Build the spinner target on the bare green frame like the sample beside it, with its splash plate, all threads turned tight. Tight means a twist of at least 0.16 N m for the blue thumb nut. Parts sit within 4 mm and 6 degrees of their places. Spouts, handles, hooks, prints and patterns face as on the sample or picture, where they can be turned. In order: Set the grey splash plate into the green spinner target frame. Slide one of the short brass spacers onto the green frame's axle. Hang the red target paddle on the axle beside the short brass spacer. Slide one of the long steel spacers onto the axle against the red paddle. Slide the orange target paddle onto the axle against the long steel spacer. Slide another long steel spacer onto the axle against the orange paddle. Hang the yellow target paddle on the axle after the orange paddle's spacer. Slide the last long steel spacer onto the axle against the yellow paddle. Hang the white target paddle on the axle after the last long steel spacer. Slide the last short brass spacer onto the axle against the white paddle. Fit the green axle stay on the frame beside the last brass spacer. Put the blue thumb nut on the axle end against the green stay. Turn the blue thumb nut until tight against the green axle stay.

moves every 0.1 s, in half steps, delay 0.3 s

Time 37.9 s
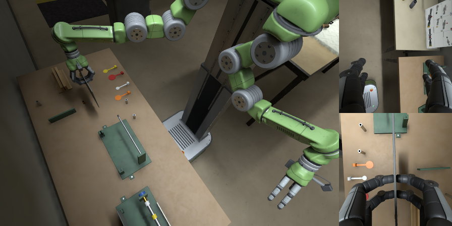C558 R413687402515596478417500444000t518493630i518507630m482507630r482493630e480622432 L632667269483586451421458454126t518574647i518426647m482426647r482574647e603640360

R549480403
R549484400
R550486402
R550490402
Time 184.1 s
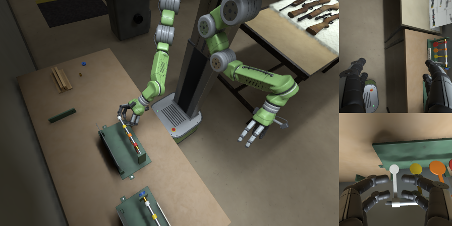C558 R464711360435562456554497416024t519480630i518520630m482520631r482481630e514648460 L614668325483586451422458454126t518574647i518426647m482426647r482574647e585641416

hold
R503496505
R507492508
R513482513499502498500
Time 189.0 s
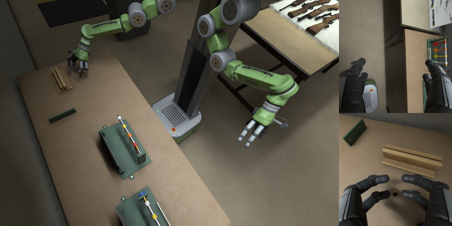C558 R378719447460574446419500559023t519481630i518520630m482520631r482481630e474644493 L614668325483586451422458454126t518574647i518426647m482426647r482574647e585641415

R501504502e495488499
R503514501
R502528499
R503538498
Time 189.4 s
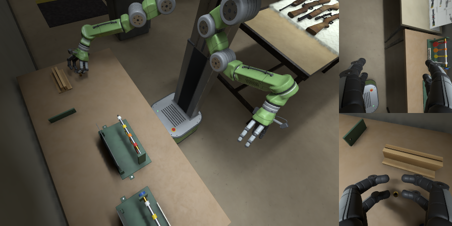C558 R378720447460574446419500559023t519481630i518520630m482520631r482481630e473643493 L614668325483586451422458454126t518574647i518426647m482426647r482574647e585641416

R502538499
R503532501
R501520502
R501508502
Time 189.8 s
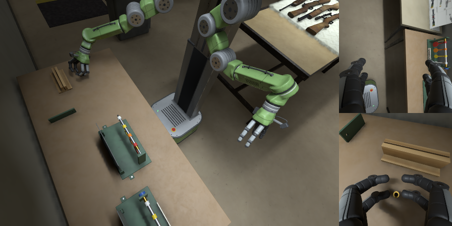C558 R379725446461574446419500559023t519481630i518520630m482520631r482481630e471643492 L614668325483586451422458454126t518574647i518426647m482426647r482574647e585641416

R501502502
hold
hold
Rt500502500i500498500m500497500r500503500
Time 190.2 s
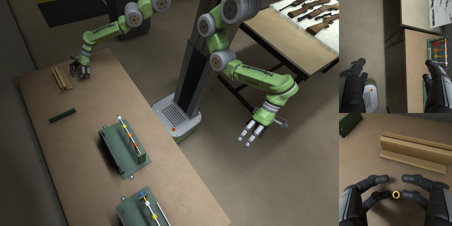C558 R379729446461574446419500559023t519481630i518520630m482520631r482481630e469643492 L614668325483586451422458454126t518574647i518426647m482426647r482574647e585641416

Rt500505500i500495500m500495500r500505500
Rm500495500
Rt500503500i500495500m500495500r500505500
Rt500503500i500495500m500495500r500505500
Ri500495500m500495500r500505500
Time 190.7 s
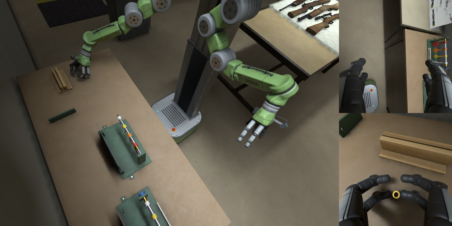C558 R379730446460574446419500559017t519484630i518517630m482517631r482484630e469643492 L614668325483586451422458454126t518574647i518426647m482426647r482574647e585641416

Rt500503500i500495500m500500499r500499500
Rt500503500i500495500r500499499
Rt500504500i500495500m500500499
Rt500504500i500495500
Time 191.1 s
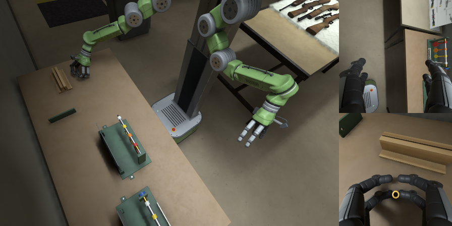C558 R379730446460574446419500559006t519488630i518510630m482514632r482487631e469643492 L614668325483586451422458454126t518574647i518426647m482426647r482574647e585641416

Rt500504500
Rt500504500
Rt500499500
Rt500500498i500496497m500496498r500503498
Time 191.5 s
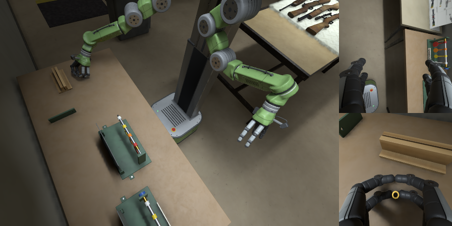C558 R379730446460574446419500559000t519493631i518506631m482514631r482486630e469643492 L614668325483586451422458454126t518574647i518426647m482426647r482574647e585641416

hold
R503494501t500502499i500496498r500504499
R503490501
R503478501r500503499
R500464500
